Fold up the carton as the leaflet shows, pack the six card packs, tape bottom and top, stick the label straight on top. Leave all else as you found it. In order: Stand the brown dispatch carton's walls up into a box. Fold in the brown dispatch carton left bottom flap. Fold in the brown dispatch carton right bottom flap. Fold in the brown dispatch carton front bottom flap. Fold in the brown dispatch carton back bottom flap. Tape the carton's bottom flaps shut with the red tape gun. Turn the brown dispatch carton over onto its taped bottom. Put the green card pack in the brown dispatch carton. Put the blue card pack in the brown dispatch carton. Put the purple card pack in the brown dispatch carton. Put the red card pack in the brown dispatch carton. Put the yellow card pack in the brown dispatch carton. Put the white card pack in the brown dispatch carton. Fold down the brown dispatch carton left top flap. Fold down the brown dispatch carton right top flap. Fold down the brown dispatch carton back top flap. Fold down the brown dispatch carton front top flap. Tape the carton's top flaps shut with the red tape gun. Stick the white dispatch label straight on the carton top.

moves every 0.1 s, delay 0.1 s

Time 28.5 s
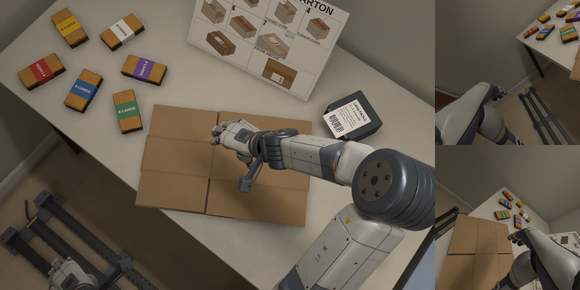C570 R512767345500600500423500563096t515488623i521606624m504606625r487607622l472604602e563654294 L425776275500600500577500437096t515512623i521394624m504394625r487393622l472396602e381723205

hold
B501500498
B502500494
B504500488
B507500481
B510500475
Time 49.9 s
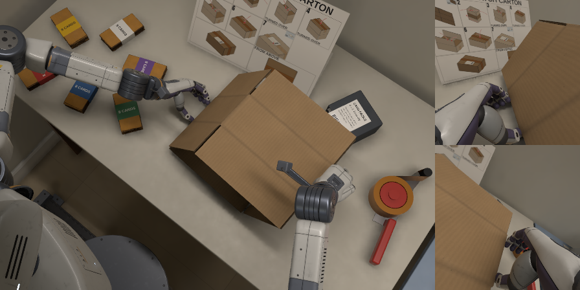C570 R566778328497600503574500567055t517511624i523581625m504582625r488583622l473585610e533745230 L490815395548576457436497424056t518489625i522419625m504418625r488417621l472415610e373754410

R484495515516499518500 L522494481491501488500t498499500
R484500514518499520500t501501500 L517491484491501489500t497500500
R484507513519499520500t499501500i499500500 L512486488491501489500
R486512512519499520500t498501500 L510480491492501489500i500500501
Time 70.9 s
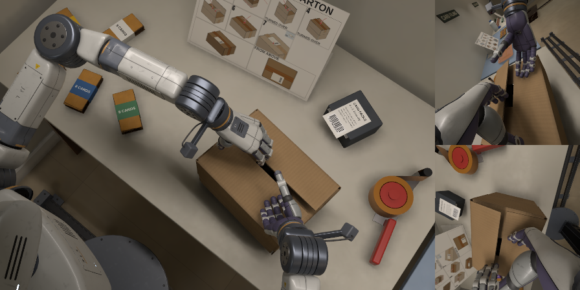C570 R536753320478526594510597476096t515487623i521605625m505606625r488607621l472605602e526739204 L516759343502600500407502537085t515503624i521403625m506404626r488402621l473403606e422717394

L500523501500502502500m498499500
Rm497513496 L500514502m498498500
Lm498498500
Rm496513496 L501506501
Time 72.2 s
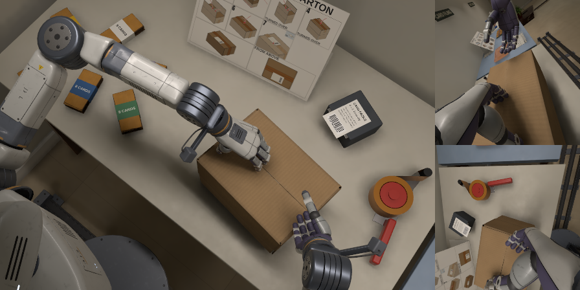C570 R554749309484538591533589469062t515509625i521585625m504586625r488583621l473588609e524737201 L515766343501600500408501539085t514503625i521403625m503403626r488402621l473403606e422720395

R554515498492496474500t500499500i500499500m500499500 Lt501501499
R550522499493496475500t500507500i500497500m500499500 Lm501497500
R547529499494497477500t500502500i500499500r500499500e502505504
R544536499494497478500t500506500i500496500m500497500e501506502 Lt501501499
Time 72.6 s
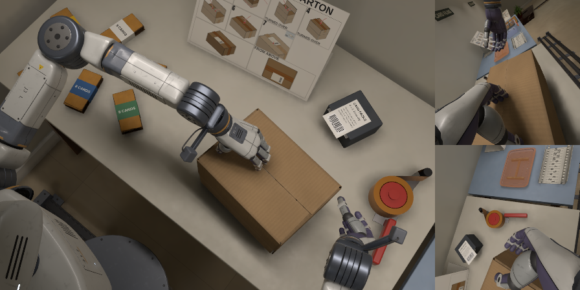C570 R577755307495552585564567463052t515513625i521579625m504581625r488581621l473583609e526738205 L515766343501600500408501539086t515503624i521403625m503403625r488402621l473403606e422720395

R541541499494497479500t500498500i500501500m500499500
R539545499494497480500 Lt501501500
R538547499494497479500
R538548499494497479500 Li499500500
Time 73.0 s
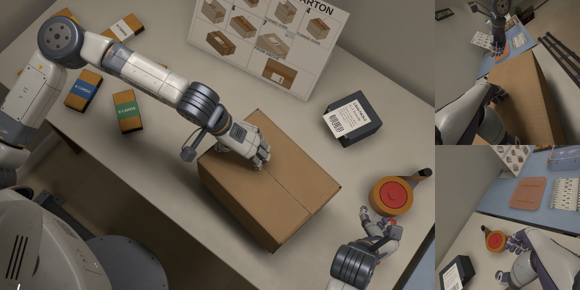C570 R594772306507560580582542461048t515515625i521578626m504579625r488580621l473583609e527742207 L515766343501600500408501539086t515504624i521403625m504403625r488402621l473403606e422720395

R537548499494497479500
R538548500494497479500
R534545500495497481500
R521529500497499488500 Lm501497500
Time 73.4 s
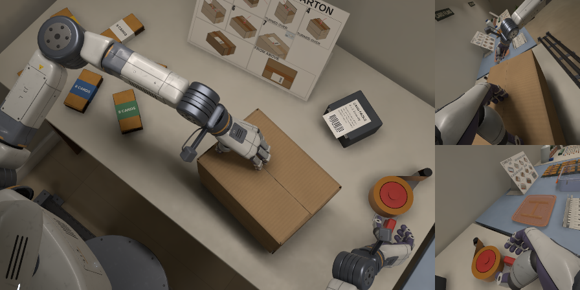C570 R611791304522563574592511463050t515514625i521579625m504579625r488580621l473583609e528750211 L515766343501600500408501539086t515504624i521403625m504403625r488402621l473403606e422720395

R508512501499500495500
hold
hold
hold
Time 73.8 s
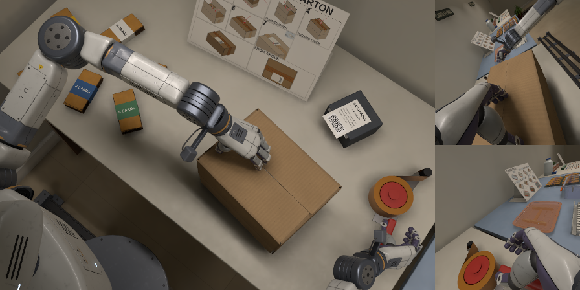C570 R616798304528563573593500464050t515514625i521579625m504579625r488580621l473583609e529754214 L515767343501600500408501539087t515504624i521403625m504402625r488402621l473403606e422720395

Li500500501
Lt501501501m500498501
R501502501
Li501501500m500499501
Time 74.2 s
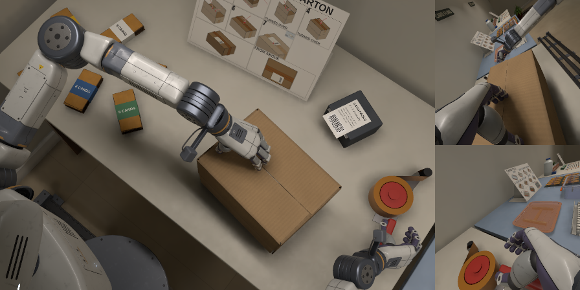C570 R616798304528563573593500464050t515514625i521579625m504579625r488580621l473583609e529754215 L515766343501600500408501539087t515504625i521403626m504402625r488402621l473403606e422720395

hold
Lt501501499i501500499
hold
R500507503500502500500
R498519508500505500500
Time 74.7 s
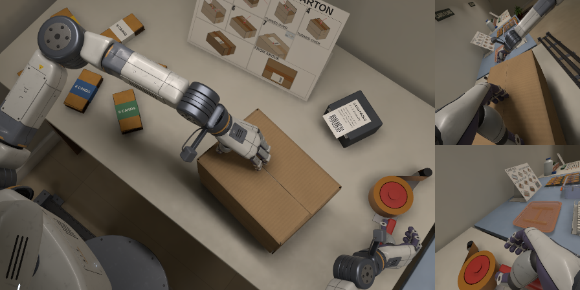C570 R616799304528563573593500464050t515514625i521579625m504579625r488580621l473583609e529754215 L515766343501600500408501539087t515504625i521403625m504402625r488402621l473403606e422720395

R497528511499507500500
R497530511500507500500 Li499500500
R499527508500506500500 Lt501499499m500499500
R500524504
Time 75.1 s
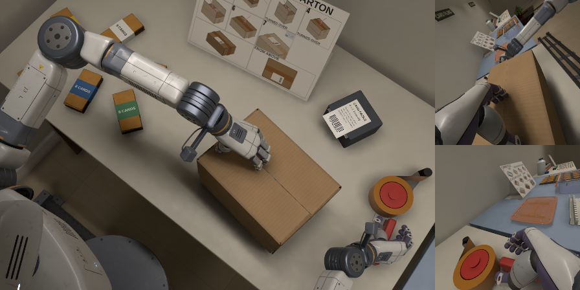C570 R615808308534563570590500457050t515514625i521579625m504579625r488580621l473582609e529760220 L515766343501600500408501539087t515505624i521403625m504402625r488402621l473403606e422720395

R500517502
Lt500499500
R500504501l499499500 Lt500499501
R501503501t500505500i500495500m500495500r500495500
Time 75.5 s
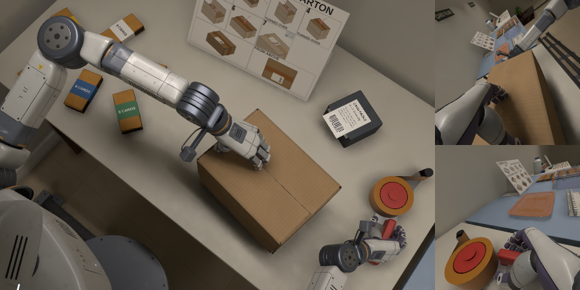C570 R615814308536563569589500454050t515514625i521579625m504579625r488580621l473582609e529764223 L515767343501600500408501539088t515504623i521402625m504402625r488402621l473403606e422720395

Lm500500501
Rt500505500i500495500m500495500r500495500 Lt501499501
Rt500505500i500495500m500495500r500495500 Li500500501m500501501
Rt500504500i500494500m500495500r500495500 Lt501499501
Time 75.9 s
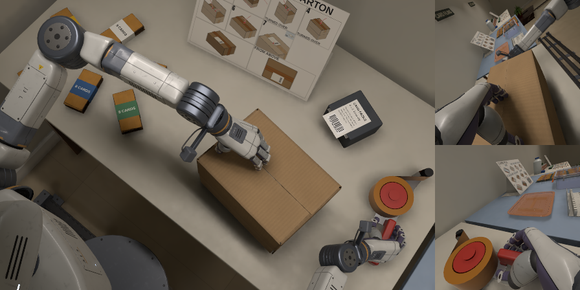C570 R615815308536563569589500454041t515519625i521574626m504574625r488575621l472581609e529764223 L515766343501600500408501539087t515504624i521403625m504402625r488402621l473403606e422720395

Rt500505500i500494500m500495500r500495500
Rt500505500i500500499m500500499r500495500 Li500500499
Rt500505500i500501500m500501500r500495500
Rt499505500m500502500r499500500 Li501500499m500501500
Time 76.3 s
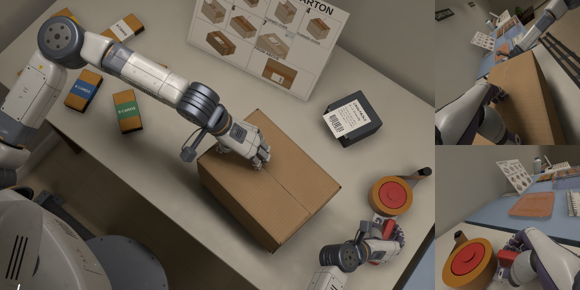C570 R616815308536563568589500454031t516524625i521570626m504570625r488569622l472581609e529764223 L515766343501600500408501539086t515504625i521403626m504402626r488402621l473403606e422720395

Rt499505500r500501500
Rt500505500 Lt500498499
Rt500505500
Rt500505500r500499500
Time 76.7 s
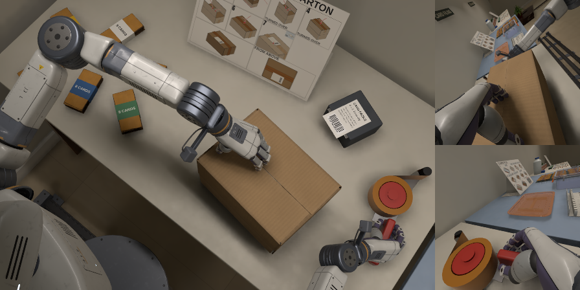C570 R615815308536563569589500454027t515530625i521572626m504572625r487570622l472581609e529764223 L515766343501600500408501539087t515504625i521403625m504402625r488402621l473403606e422720395

Rt500505500
Rt500505500 Li499500501
Rt500505500
Rt500505498i500495499m500498499r500498499l501499500 Lt500498501m501502501
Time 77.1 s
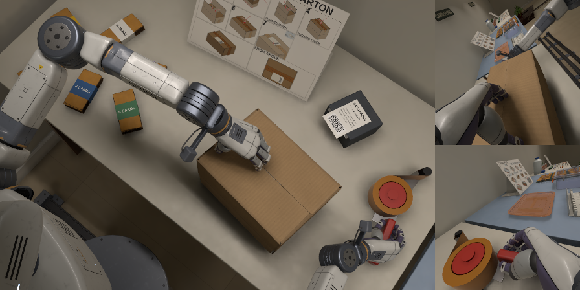C570 R615815308536563569589500454021t515536625i521572626m504572625r487570622l472581609e529764223 L515767343501600500408501539087t515504624i521403625m504402625r488402621l473403606e422720395

Rt502516493i500489497m500495498r500497499l501498500
Rt503527487i500483496m500492498r500495499l500497500
Rt504530485i499483495m500492498
Rl500498500
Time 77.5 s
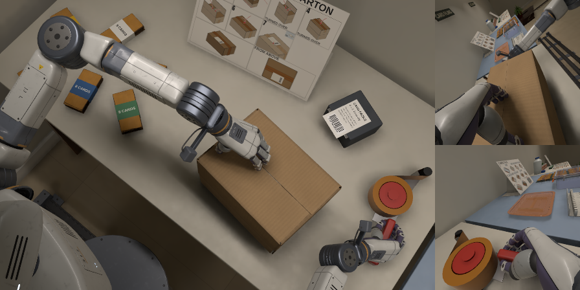C570 R615815308536564569589500454017t515538624i521570625m504570625r487570622l472579609e529764223 L515766343501600500408501539087t515504624i521403626m504402625r488402621l473403606e422720395

Rr501495499l500498500
Ri500483495l500498500 Lt500498501i500500499
Lm501502500
hold
R501500501l500498500 Lm500502500
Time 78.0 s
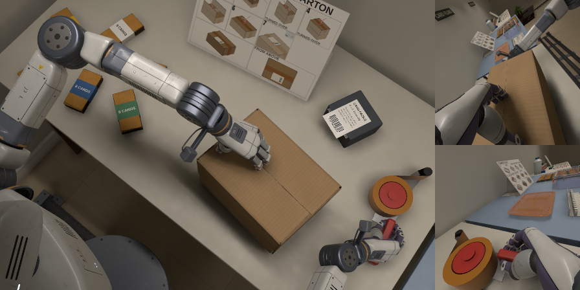C570 R615815308536563569589500454016t515538624i521570625m504570625r488569622l472577609e529764223 L515766343501600500408501539086t515504625i521403625m504402625r488402621l473403606e422720395

R501492501e501493498
R501480501e502487496
R500460500503503502500 Lt500497500m500502501
R497445498506507505500 Li500500501
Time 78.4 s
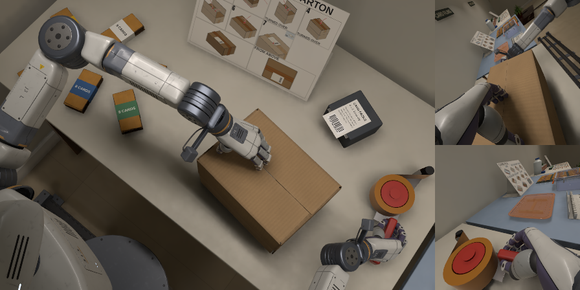C570 R615810309535564568589500454016t515538624i521569625m504570625r488569622l472575609e529761222 L516767343501600500408501539087t515504625i521403625m504403625r488402621l473403606e422719395

R495440497510512510500
R492442497513517515500
R491442496514520518500 Lt500497500
R489442496515521519500 Li501500500
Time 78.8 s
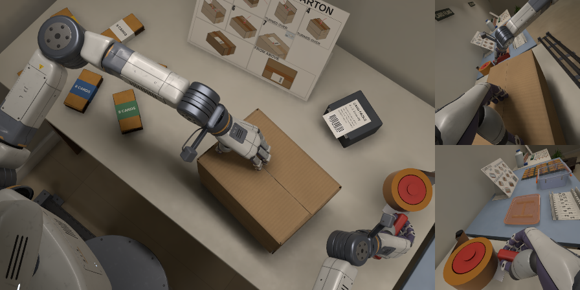C570 R613786307539560570576522438016t515538624i521570625m504570625r488569622l472575609e530752220 L516767343501600500408501539087t515504624i521403626m504402625r488402621l473403606e422719395

R488443495516522520500
R487444495516524521500
R486446494516525521500
R485450495517525521500t503528487r500495498l501499500e502477516 Lt500496501i500500499
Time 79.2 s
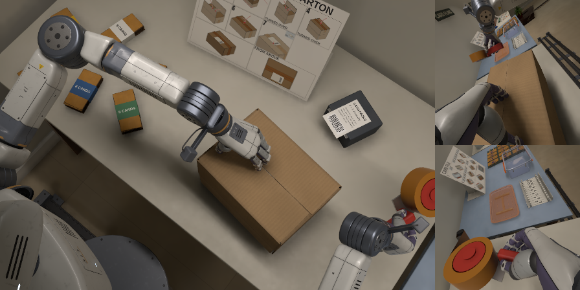C570 R608763305546557568541554427016t516539624i521570625m504570625r488569622l472575609e532744223 L516767343501600500408501539087t515504624i521403626m504403625r488402621l473403606e422719395

R485454494517525522500t502527487r500495499l501497500e501476516
R485457493517524521500
R484460493517525521500
R483464493516525521500
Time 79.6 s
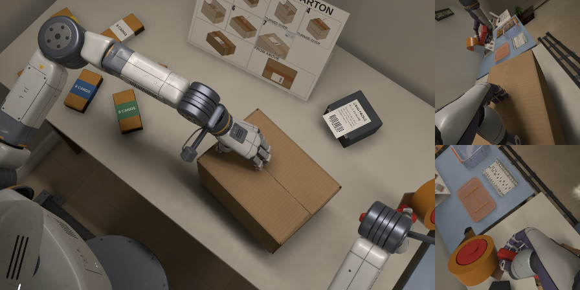C570 R601744302552556565496577437016t518539624i520571625m504569624r487566621l473572609e532735230 L516766343501600500408501539086t515504624i521403625m504403625r488402621l473403606e422720395

R483468494516525521500t499527487i500481495l500498500
R483471494516525521500
R484475493516525521500e497486499
R484477493516524521500e496485492
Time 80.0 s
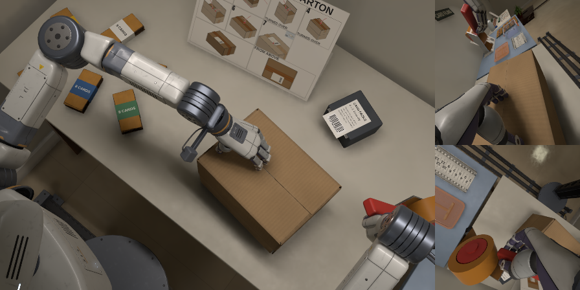C570 R594731299557558558452581466016t518539624i520571625m504568624r488565621l473570609e532728234 L515766343501600500408501539086t515504624i521403625m504402625r488402621l473403606e422720395

R483480492517525521500t497527486l500499500e497488485 Lt499496501
R483483492516524521500 Lm500503501
R483487491516524521500
R483489492516524521500
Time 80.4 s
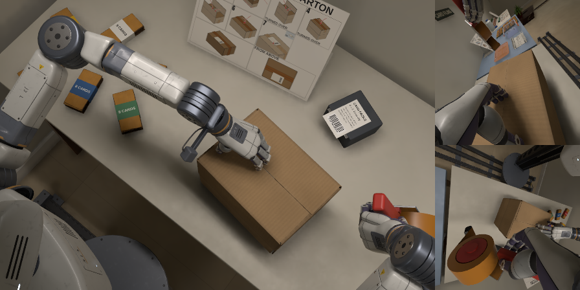C570 R586723296558563552424564507016t518539624i520571625m504569624r488565621l473569609e531724230 L515766343501600500408501539086t515504625i521403625m504403625r488402621l473403606e422719395

R483491492516524520500t496526487i500480494m501494498r500498500l500499500
R484493493514522519500
R490496495509513512500
R497499499503505504500t495526487r500497499l500499500
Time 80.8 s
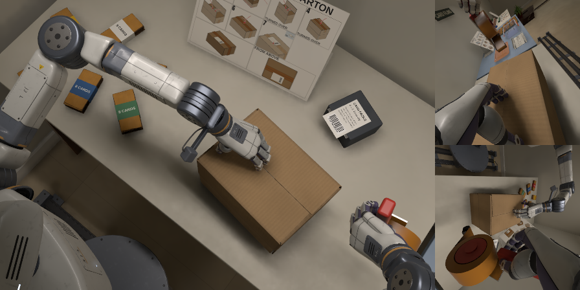C570 R579720292556568547418536545016t518539624i520571625m504569624r487566622l473569609e530728221 L515766343501600500408501539086t515504625i521403625m504403625r488402621l473403606e422719395

Lt500496500
R501500501
hold
Li500500501
hold
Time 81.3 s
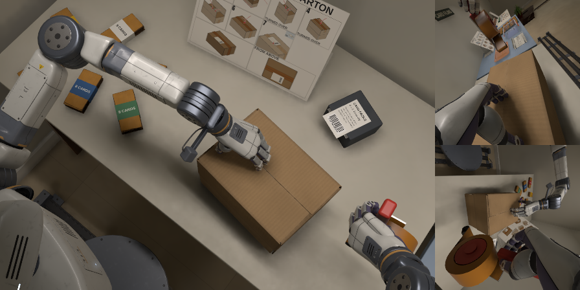C570 R579720292556568547419534547016t517539624i520571625m504569624r487566622l472568609e530729219 L515766343501600500408501539086t515504624i521403625m504403625r488402621l473403606e422719395

R501499500t494526487i500481495l500499500
Lt500496501m501503501
hold
R500499500
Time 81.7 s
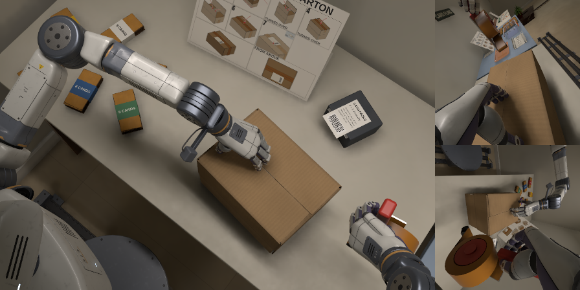C570 R579720292556568547419535547016t517539624i520571625m504569624r487566622l472567609e530729219 L515766343501600500408501539086t515504624i521403626m504403625r488402621l473403606e422719395

hold
R498498499502503502500r501496499l500499500 Lm501502500
R494498497505508507500 Li499500499
R491498495508512511500
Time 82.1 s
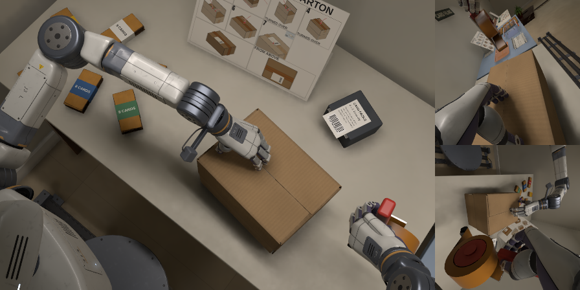C570 R579720292556568547419533548016t516539624i521570625m504569624r487566622l472567609e530729219 L516766343501600500408501539086t515504624i521403626m504403626r488402621l473403606e422719395

R489498495509514512500 Lm500503500
R489497495509514512500
R489498495509514512500
R492498496507511510500 Li501500501
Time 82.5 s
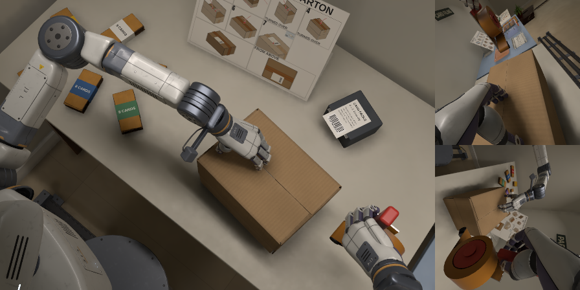C570 R574719290553572545426513566016t516538624i521570625m504569624r488567622l472566609e528733211 L516767343501600500408501539086t515504624i520403625m504403625r488402621l473403606e422719395

hold
R499499500501501501500 Lm500503501
R500500501
hold
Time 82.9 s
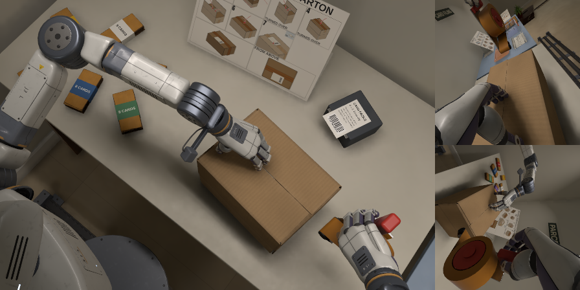C570 R572719289551573545433502574016t515538624i521569625m504569624r487567622l472566609e527735207 L516767343501600500408501539086t515504624i521403626m504403625r488402621l473403606e422719395

R500512501501499501500 Li500500499
R500535502503497503500
R499547503505496505500
R496542505505496505500 Lt500497501
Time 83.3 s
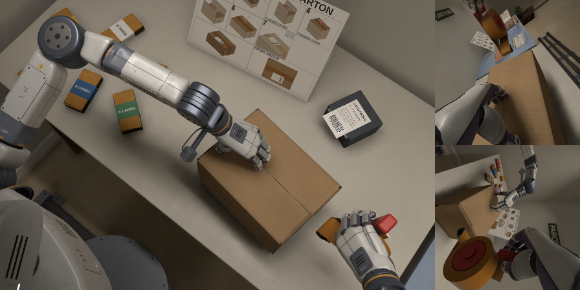C570 R572726289549573547431499573016t515538624i521569625m504569624r487567622l472566609e526738204 L515766343501600500408501539085t515503625i521403625m504402625r488402621l473403606e422719395

R491525510504497504500
R486508515503499503500 Lm501502501
R484497518503500503500t495527487i500484495
R483493518
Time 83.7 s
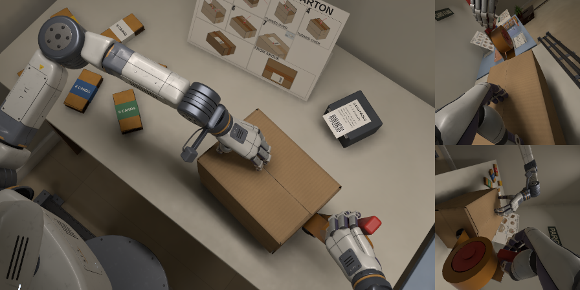C570 R568738293543573553429491570016t514537624i521569625m504569624r487568622l472567609e523744199 L516766343501600500408501539086t515504625i521403625m504403625r488402621l473403606e422719395

R485491515502499502500t499529487i500489497m500496499l501497500 Lt500497500
R490487510t503532486i500494498m500498499
R495483506t506534486i500497499r500494498
R497481504l500496499 Li500500501
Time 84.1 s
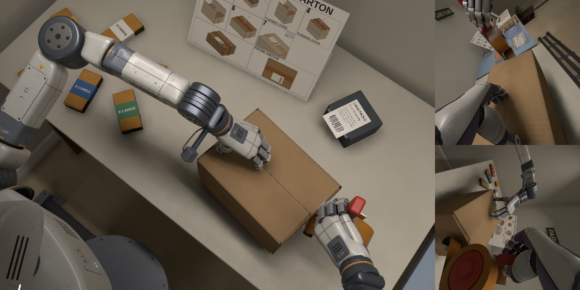C570 R563735299542573554429489570017t508531625i521561623m505566624r488568622l472570610e525743202 L516766343501600500408501539086t515504624i521403625m504403625r488402621l473403606e422719395

R497480504502500501500t508535486 Lm501501501
R497480504l499496499
R494482506500500500500t509535486
R490484511497500497500m500499500
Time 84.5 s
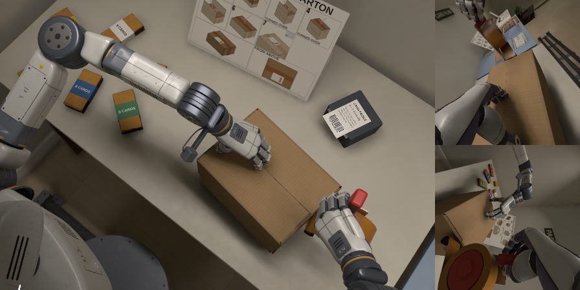C570 R563727300543573553429491570017t509531625i522561623m505566623r488568622l473571609e526741205 L516766343501600500408501539086t515504624i521403626m504403626r488402621l473403606e422719395

R486487516494499495500t509535485
R483491518494499494500t509535485 Li500499499
R482496520494500494500t510535485i499497499m500499500 Lm501500500
R481498521494500494500
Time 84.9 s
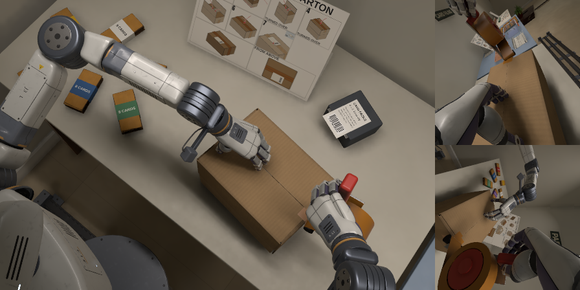C570 R558722304550574546429504570017t510532625i522562624m505566624r488568622l472570609e528736212 L516766343501600500408501539085t515503624i521403626m504403626r488402621l473403606e422719395

R478499524494500494500t510534485 Lm500499500
R475500527494500495500l499496500
R473501529494499496500t511535485e503489523
R474502529496499497500t512536485e502488522 Lm501497500
